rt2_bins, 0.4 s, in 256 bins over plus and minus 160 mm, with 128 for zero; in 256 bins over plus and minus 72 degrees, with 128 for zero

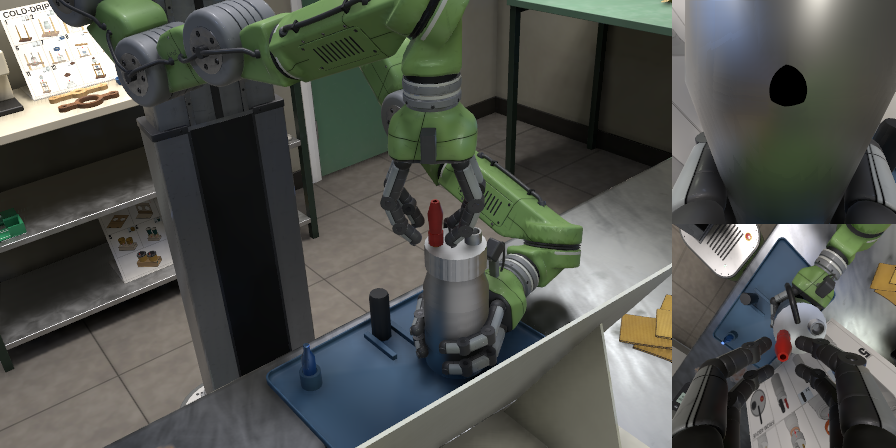R 636 9 222, 0 -1 -100, 66 75 -1, 25, tips 19 -21 146, 18 20 147, -18 21 147, -18 -20 146. L 642 1 49, 22 -97 -13, -98 -22 0, 31, tips 18 26 143, 18 -21 143, -18 -21 143, -18 22 143. Base. Camera 1205 -391 638, -78 38 -50, 48 87 -9

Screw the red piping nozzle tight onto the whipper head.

0 131 139 128 128 128 210 205 128 128 128 128 128 128 128 128 128 128 128 128 128 128 128 128 128 128 224 128 128 128 128 128 128 128 128 128 128 128 128 128 128 128
